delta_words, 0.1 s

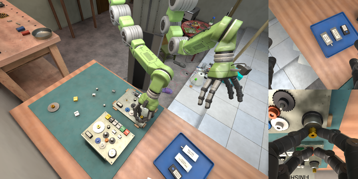R 79 608 277, -26 91 -33, 78 0 -63, 11, tips 18 -14 146, 18 13 146, -18 8 145, -18 -8 145. L 367 398 265, 15 77 -62, -97 0 -24, 126, tips 18 74 147, 18 -74 147, -18 -74 147, -18 74 147. Base. Camera 1518, 6 80 60, 100 -8 0

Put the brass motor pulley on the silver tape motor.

R down 3 away 1 open 7t500496500i500505501m500506501r500494501 L right 0 B500500500
